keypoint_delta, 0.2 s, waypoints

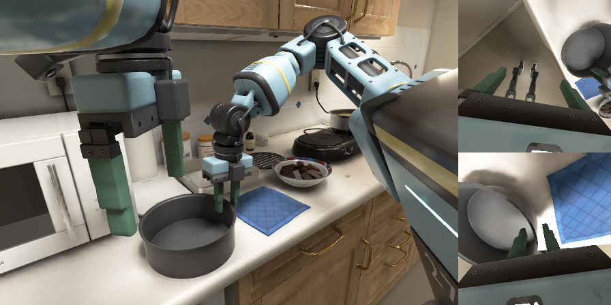R -21 316 524, -8 99 -6, 82 10 57, 32. L -87 122 241, 0 100 0, 18 0 98, 110. Camera 382, -1 33 94, 100 4 0

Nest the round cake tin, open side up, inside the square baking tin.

R499518500499500499499500499 L500500500
